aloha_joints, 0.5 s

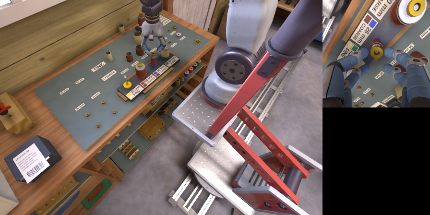R joints -4 14 134 0 32 -37, 655 26 937, -1 0 -100, 76 65 0, 28, tips 18 -22 146, 18 22 147, -18 22 146, -18 -22 146. Torso joints 408. Base. Camera 228 465 1444, 32 -38 -87, -75 -66 1
[-0.068, 0.253, 2.340, 0.004, 0.556, -0.640, 0.22, 0.018, -0.022, 0.146, 0.018, 0.022, 0.147, -0.018, 0.022, 0.146, -0.018, -0.022, 0.146, 0.408, 0.000, 0.000, 0.000]

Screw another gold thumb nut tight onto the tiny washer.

[-0.120, 0.265, 2.319, -0.001, 0.562, -1.734, 0.22, 0.018, -0.022, 0.146, 0.018, 0.022, 0.146, -0.018, 0.022, 0.146, -0.018, -0.021, 0.147, 0.408, 0.000, 0.000, 0.000]
